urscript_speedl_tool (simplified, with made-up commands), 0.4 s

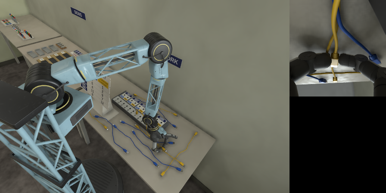R 195 1042 576, 41 87 -29, 69 -8 72, 10, tips 0 -22 156, 30 122 159, 0 11 161, -30 120 160. Base. Camera 1050, 4 69 73, 100 -6 0

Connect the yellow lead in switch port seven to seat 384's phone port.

speedl(in_tool([0.004, 0.002, 0.004, 0.00, 0.00, 0.00]), a=5)
rq_move(255)
set_thumb([0.000, 0.007, -0.003])
set_index([0.000, 0.000, 0.000])
set_middle([0.000, -0.008, -0.005])
set_ring([0.000, 0.000, 0.000])
set_base([0.000, 0.000, 0.000])
